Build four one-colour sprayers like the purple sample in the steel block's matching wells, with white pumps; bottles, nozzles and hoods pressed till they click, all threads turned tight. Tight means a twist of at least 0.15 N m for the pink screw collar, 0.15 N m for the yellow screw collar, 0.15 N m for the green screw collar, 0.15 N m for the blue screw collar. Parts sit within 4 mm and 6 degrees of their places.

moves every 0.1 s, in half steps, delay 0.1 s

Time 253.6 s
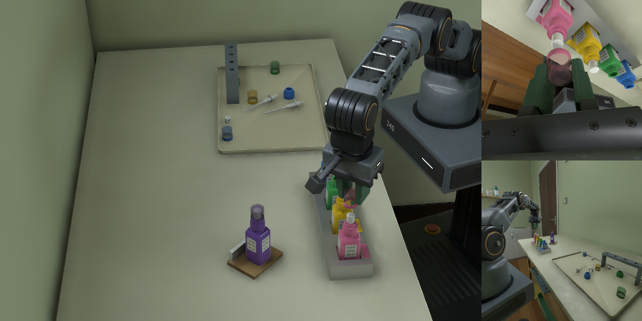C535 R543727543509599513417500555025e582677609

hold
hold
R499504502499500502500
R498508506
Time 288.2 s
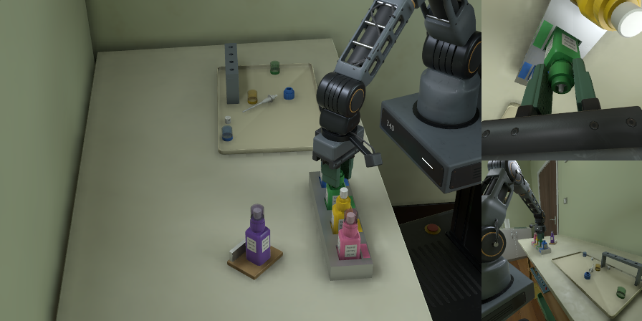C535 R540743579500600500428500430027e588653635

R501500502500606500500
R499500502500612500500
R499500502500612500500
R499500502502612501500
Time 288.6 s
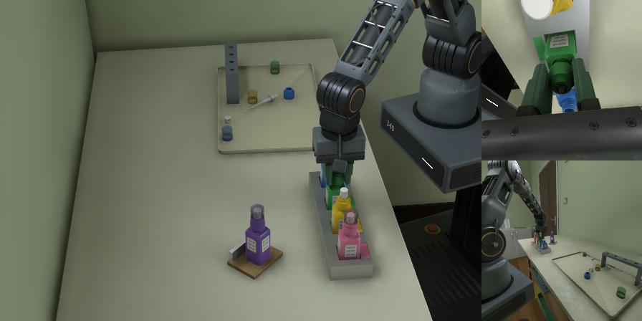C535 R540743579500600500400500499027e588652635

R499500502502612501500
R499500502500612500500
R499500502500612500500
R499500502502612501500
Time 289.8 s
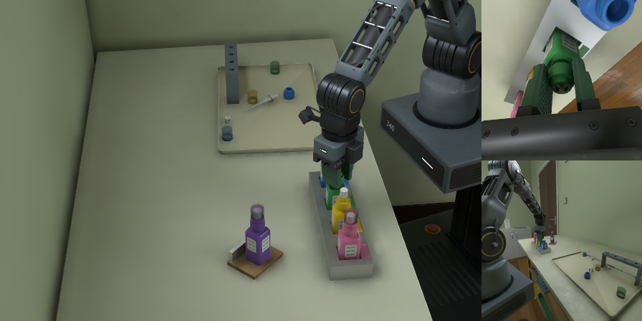C535 R540743579501600499575500566027e588653635

R499500504502612501500
R499500504502612501500
R499500504502612501500
R499500504502604501500
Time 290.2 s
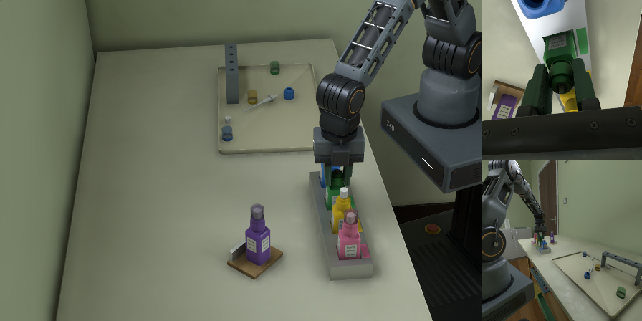C535 R540743578501600499600499491027e588653635

R501500504502566501500
R501500504502526501500
hold
hold
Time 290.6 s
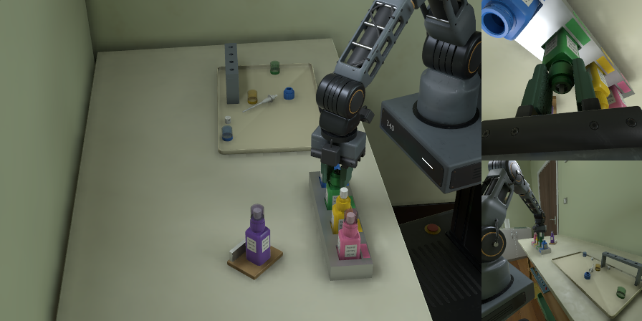C535 R540743578500600499588499453027e588653635

R501500504502500501510
hold
hold
hold
R500500500500498500500
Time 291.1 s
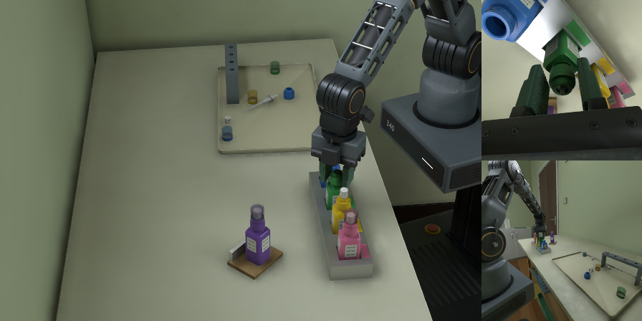C535 R540743579500600500588500453037e588653635

R500500500
R500500500500492500500
R500500500500456500500
R500500500500414500500
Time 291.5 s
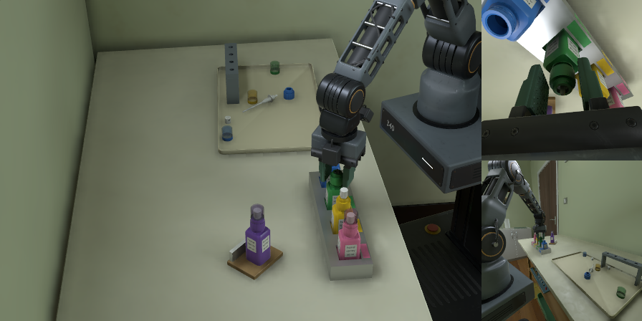C535 R540744579500600500591500458037e588653635

R500500500500394500500
R500498500500390500500
R500498500498390499500
R500500500499388498500
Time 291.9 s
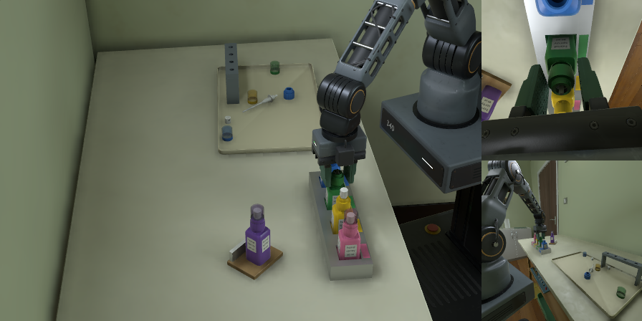C535 R540743579500600500595500532037e588653635

R498500501500388500500
R498500499500390500500
R500500500500390500500
R500500500500390500500
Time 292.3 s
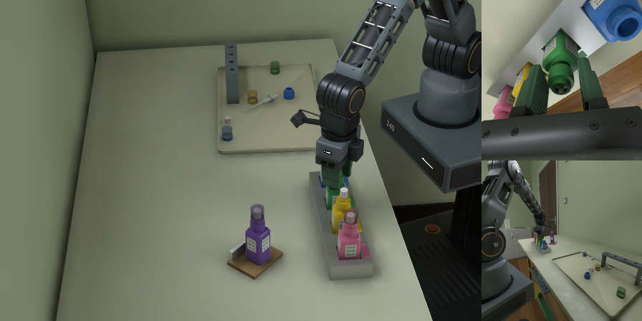C535 R540743579500600500542500591037e588653635

R500500500500388500500
R500500500501388498500
R500500500501390498500
R500500500500390500500
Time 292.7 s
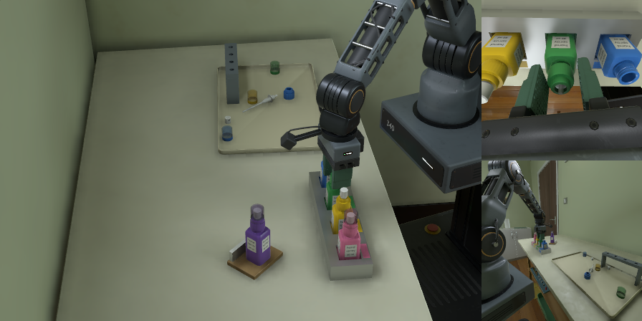C535 R540743579501600500463500593037e588653635

R500500500498390499500
R500500500500390500500
R499500502500390500500
R502500501500388500500
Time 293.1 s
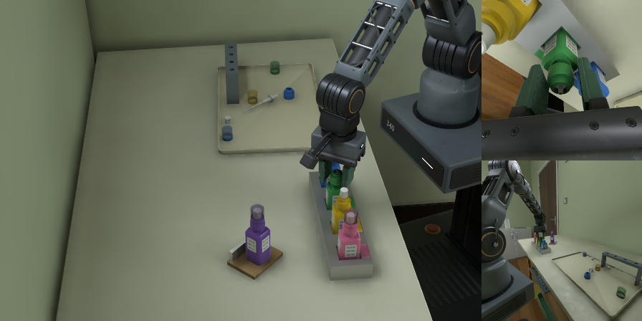C535 R540743579500600500407500538037e588653635

R500500500500388500500
R500500500500390500500
R500500500501390498500
R500500500501396498500
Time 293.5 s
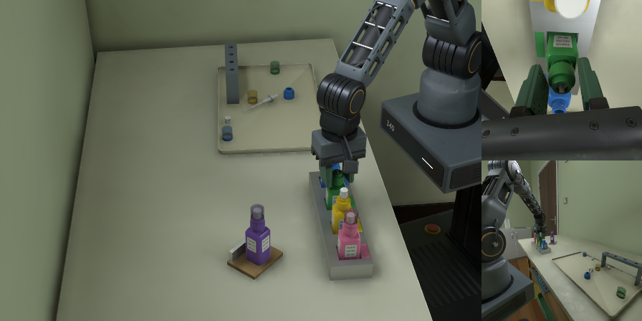C535 R540744579500600500409500459037e588653635

R500500500500434500500
hold
R500498500500496500500
R500500500500500500483
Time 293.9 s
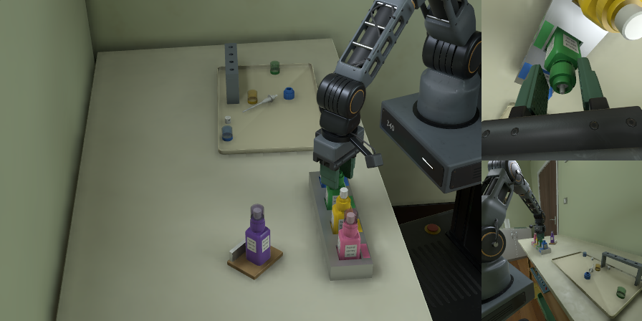C535 R540743579500600500432500427037e588653635

hold
hold
hold
hold
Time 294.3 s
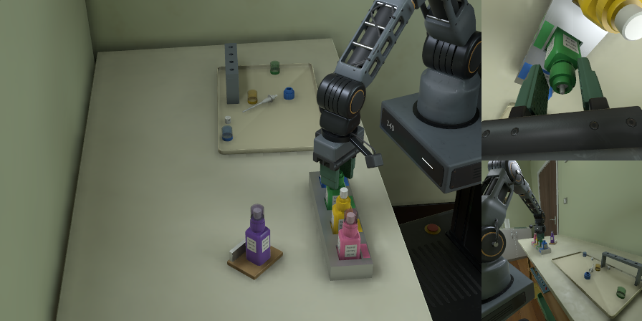C535 R540744579500600500432500427034e588653635

hold
hold
hold
R499500502500508500493
R501500502500544500500
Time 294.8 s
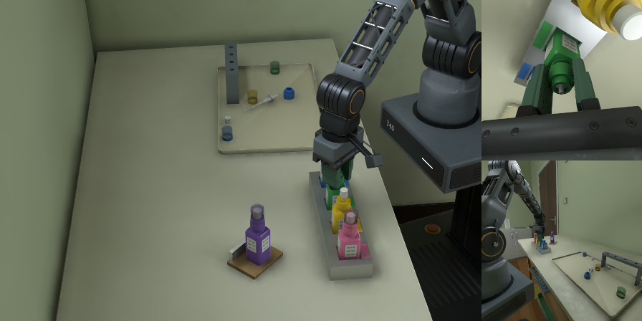C535 R540743579500600500432500427026e588653635

R501500502500586500500
R499500502500606500504
R499500502500612500500
R499500502500612500500
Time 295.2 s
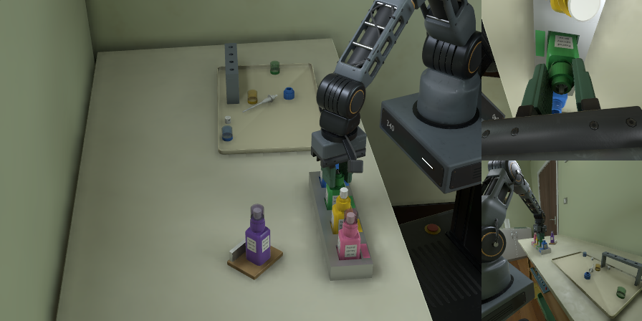C535 R540744579500600500405500469026e588653635

R499500502500612500500
R499500502502612501500
R499500502502612501500
R499500502502610501500
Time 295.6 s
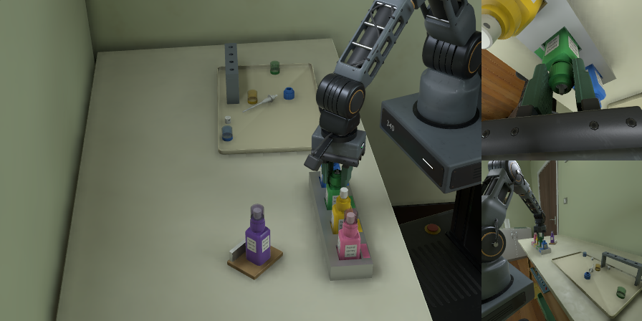C535 R540744579501600500412501548026e588653635

R499500502502610501500
R499500502502612501500
R499500502501612502500
R499500502502612501500
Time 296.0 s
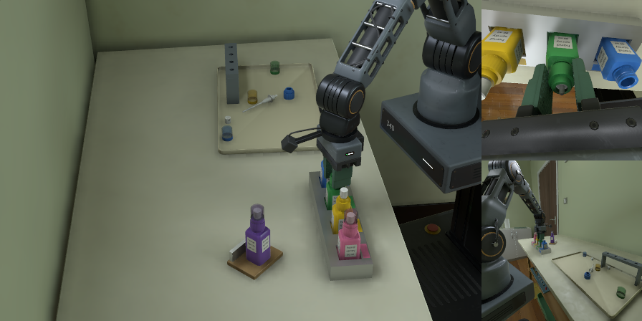C535 R540744579501600500474501597026e588653635

R499500504502610501500
R499500504502610501500
R499500504502612501500
R499500504502612501500
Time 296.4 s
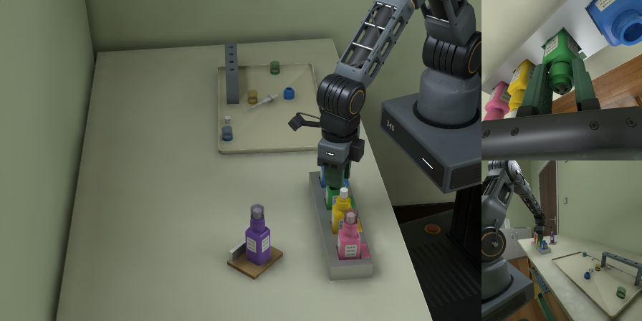C535 R540744579500600499552500585026e588653635

R499500504502610501500
R499500504502610501500
R499500504502612501500
R499500504502612501500
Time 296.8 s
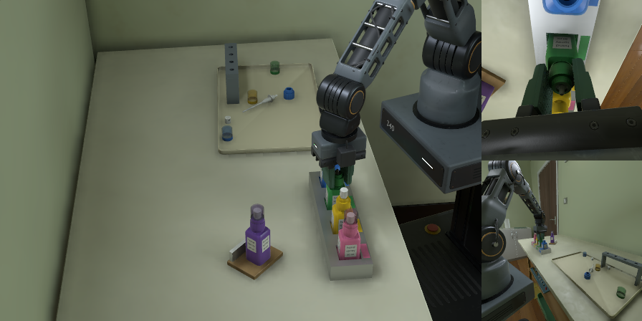C535 R540744579500600499598500521026e588653635

R499500504502604501500
R501500504502566501500
R501500504500526500500
hold
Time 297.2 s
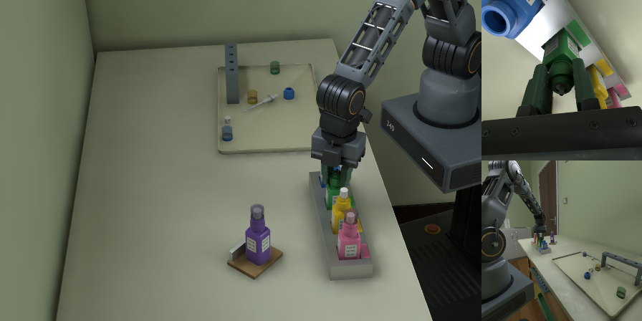C535 R540744579500600500589500455026e588653635

hold
R501500504502498501510
hold
hold
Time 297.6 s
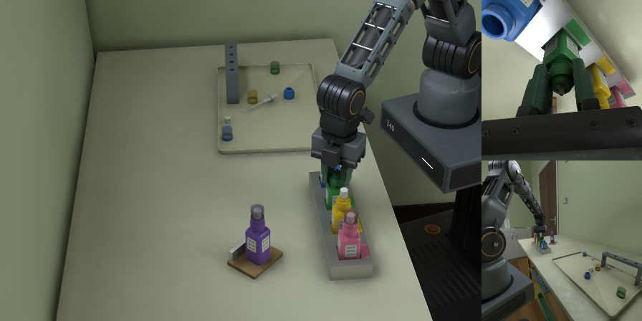C535 R540744579500600500588500453027e588653635

R501500504501500498500
R499498502500500500500
hold
R500500500500492500500
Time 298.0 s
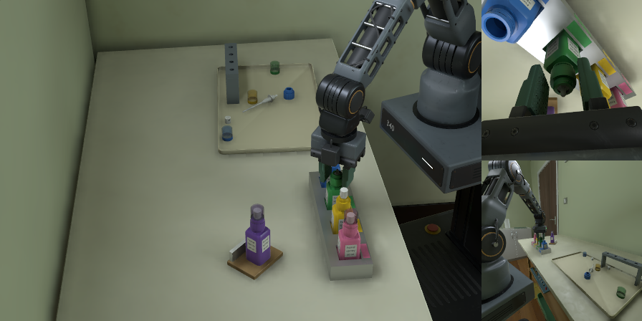C535 R540744579500600500588500453036e588653635

R500500500500454500500
R500500500500412500500
R500500500500392500500
R500500500500388500500
